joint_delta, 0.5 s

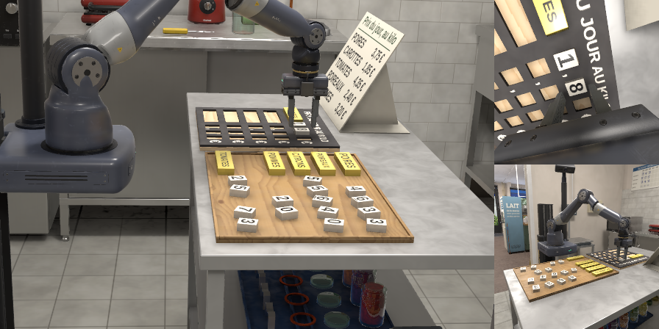R joints -25 58 58 0 64 -65, 588 252 49, 0 0 -100, 100 1 0, 46. Torso joints 534. Base. Camera 267 -1739 594, 9 95 -31, 100 -8 4

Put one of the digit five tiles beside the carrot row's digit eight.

R603422623501455462500 B500500500
